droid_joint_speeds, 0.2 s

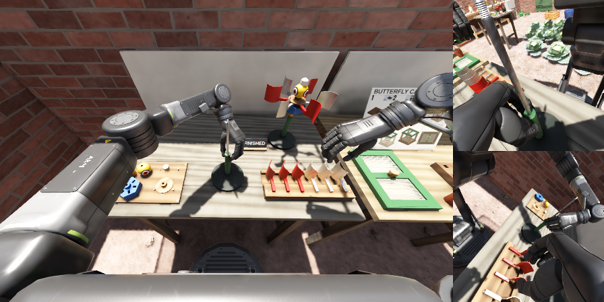R joints 69 81 -58 106 123 -85 -63, 345 -338 253, 0 0 -100, 1 100 0, 34, tips 15 22 124, 21 72 125, 4 71 125, -12 72 122, -28 74 109. L joints 81 4 -88 49 124 -98 -71, 430 -8 154, -33 23 -92, 57 82 0, 18, tips 15 -29 124, 21 -64 126, 4 -61 125, -13 -56 122, -28 -58 109. Torso joints 376. Base. Head 0 50. Camera 71 -3 614, 64 0 -77, 0 -100 0

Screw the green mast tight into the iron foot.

[0.00, -0.01, 0.00, -0.01, 0.00, 0.00, 0.00, 0.64, 0.000, 0.000, 0.000, 0.000, 0.000, 0.000, 0.000, 0.000, 0.000, 0.000, 0.000, 0.000, 0.000, 0.000, 0.000, -0.05, 0.29, 0.08, 0.36, 0.03, 0.39, 0.55, 0.78, -0.001, 0.014, 0.001, 0.001, -0.008, 0.001, -0.001, -0.007, 0.000, 0.000, -0.014, 0.000, 0.000, -0.014, 0.000, 0.000, 0.000, 0.000, 0.00, 0.00, 0.00]
